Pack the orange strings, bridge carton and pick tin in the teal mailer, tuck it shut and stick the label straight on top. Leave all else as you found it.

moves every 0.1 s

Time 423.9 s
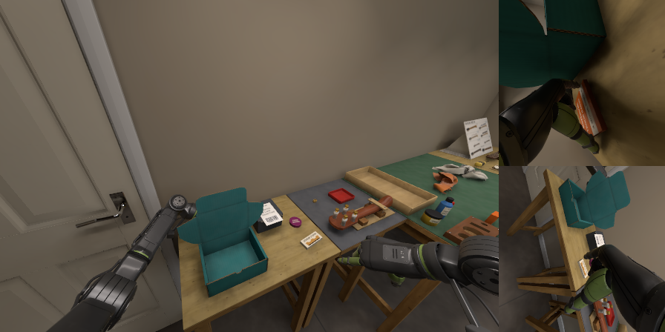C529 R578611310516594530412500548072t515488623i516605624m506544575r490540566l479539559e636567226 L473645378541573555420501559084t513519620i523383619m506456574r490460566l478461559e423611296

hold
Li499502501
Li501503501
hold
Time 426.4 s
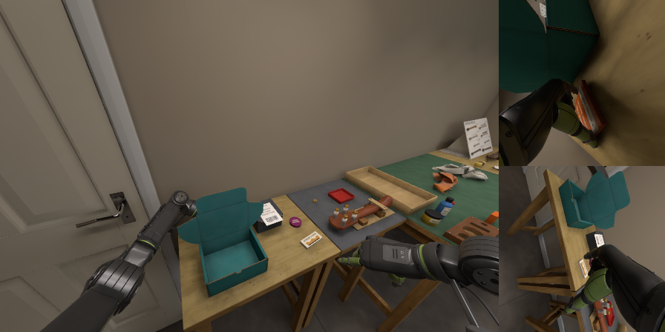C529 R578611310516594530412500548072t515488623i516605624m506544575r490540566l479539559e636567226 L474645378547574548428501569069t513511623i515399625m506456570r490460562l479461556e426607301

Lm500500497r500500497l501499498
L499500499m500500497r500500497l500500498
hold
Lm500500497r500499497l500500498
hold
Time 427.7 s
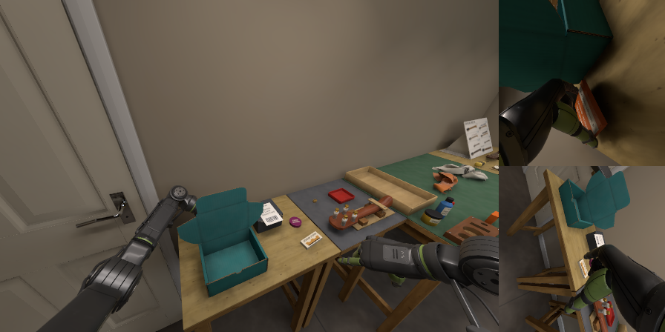C529 R578611310516594530412500548072t515488623i516605624m506544575r490540566l479539559e636567226 L473639377547574548428501569069t513511623i515400625m506455563r490458556l478458551e425606301

L499498499
hold
hold
L494497497501499501500
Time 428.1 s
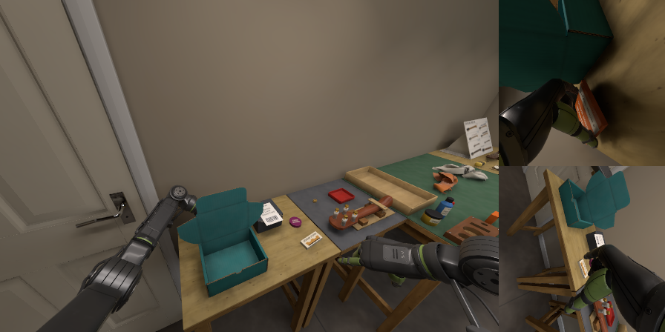C529 R578611310516594530412500548072t515488623i516605624m506544575r490540566l479539559e636567226 L473639377547574548428501569061t513506625i515406626m506455563r490458556l478458551e425606301

L488495494501498501500
L479493490501496502500t502493501i500507500r500499500
L471490486502495503500t502497500
L471490486502495503500t502511498i499488498m500501511r500502510l501503509
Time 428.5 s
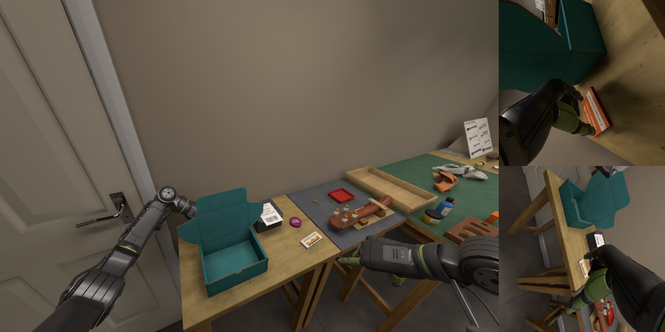C529 R578611310516594530412500548072t515488623i516605624m506544575r490540566l479539559e636567226 L463636373541575553423496564041t514493627i516419627m506455563r490457556l478458551e417608295

L484494492501497501500i499484498m500501507r500502506l501502506
Lt500509497m500500506
Lm500500504r500500502l500500502
L500499499t498512496i503499500
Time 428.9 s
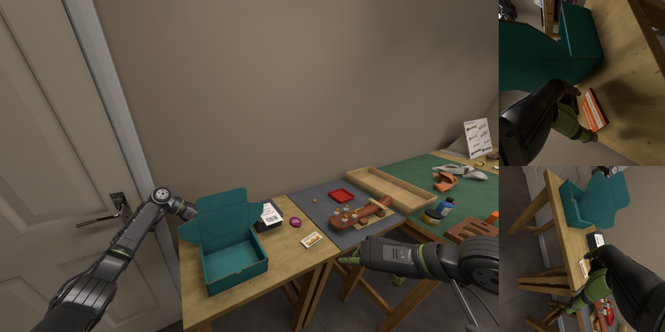C529 R578611310516594530412500548072t515488623i516605624m506544575r490540566l479539559e636567226 L461635372539575553422496563059t515504624i515403625m506456573r490460563l479461558e414609293

Lt499506499i503493499
Lt499502500i503493499
Lt500502500i504493499
Lt500504499i504494498
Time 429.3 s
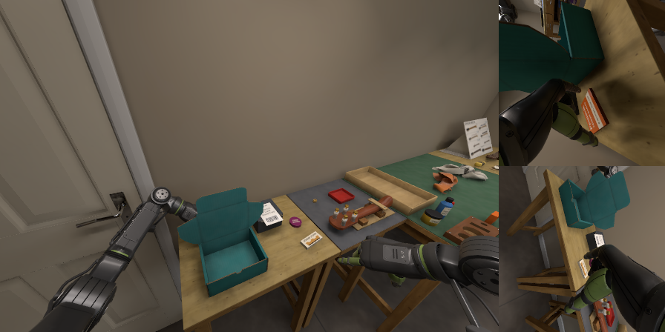C529 R578611310516594530412500548072t515488623i516605624m506544575r490540566l479539559e636567226 L461635372539575553422496563069t514510623i519396624m506457574r490460564l478461559e414609293

Li503494498
Lt499504499
Li501494497
hold
hold
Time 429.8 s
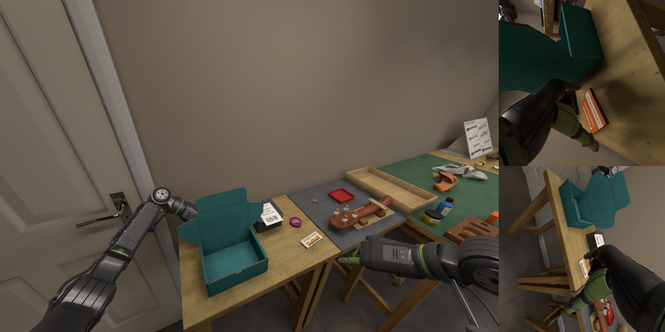C529 R578611310516594530412500548072t515488623i516605624m506544575r490540566l479539559e636567226 L461635372539575553422496563078t513516621i522389622m506457574r490460565l478461559e414609293

L505501503i500497499
L510504508500501499500i500497499
L515508512499501498500
L517511514499501498500i500497499
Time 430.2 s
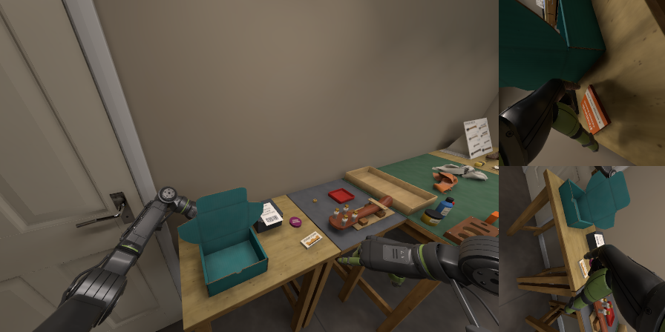C529 R578611310516594530412500548072t515488623i516605624m506544575r490540566l479539559e636567226 L465637376541575552423498564079t513516621i522387621m506457574r490460565l478461559e418608296

L516512513499501499500
L513513510500501499500i500497499
L508511506500501499500i500497498
L504508503
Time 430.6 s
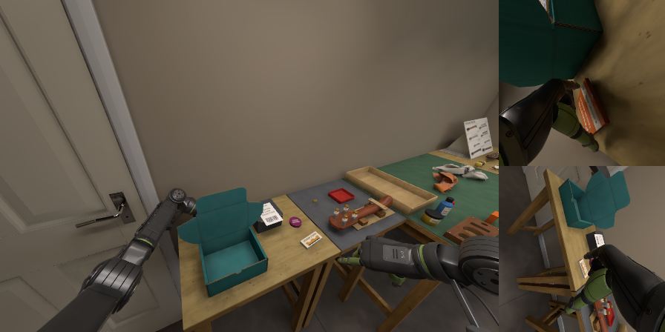C529 R578611310516594530412500548072t515488623i516605624m506544575r490540566l479539559e636567226 L471643380544574551424500565080t513516621i522386620m506457574r490460565l478461559e425606301

L501504501
L500503500i500497499
hold
hold
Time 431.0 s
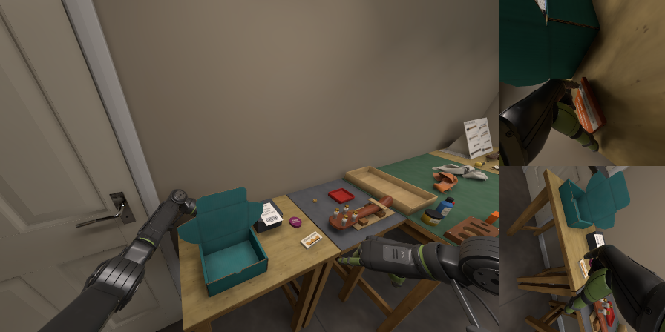C529 R578611310516594530412500548072t515488623i516605624m506544575r490540566l479539559e636567226 L471645381544574551424500565081t513516621i522384620m506457574r490460565l478461559e426606302

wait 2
Li500499500
L498499498
hold
Li500499499
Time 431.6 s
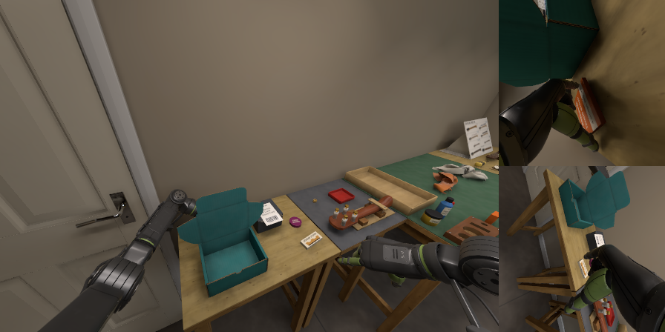C529 R578611310516594530412500548072t515488623i516605624m506544575r490540566l479539559e636567226 L471645381544574551424500565081t513516621i522384620m506457574r490460565l478461559e426606301

hold
hold
L501499498t502491503i493513505r500500502l500500501
L502499497499500499500
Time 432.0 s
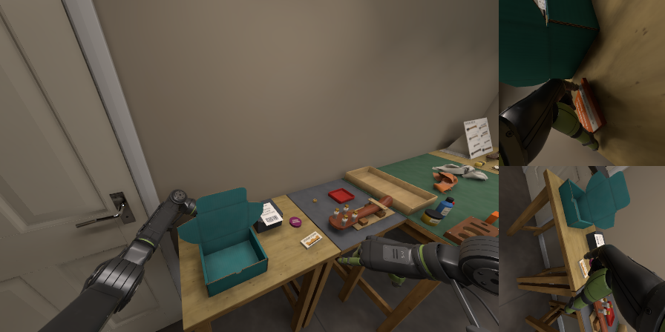C529 R578611310516594530412500548072t515488623i516605624m506544575r490540566l479539559e636567226 L471645380544574551424500565073t513512623i518393623m506457574r490460565l478461559e426606301

L502500498r500500501
Lt501497501i499501500
L500500499t501492503i500503501m500500499r500500499l501500499
L499501499t501489503i500506502m500500497r500500497l501500497
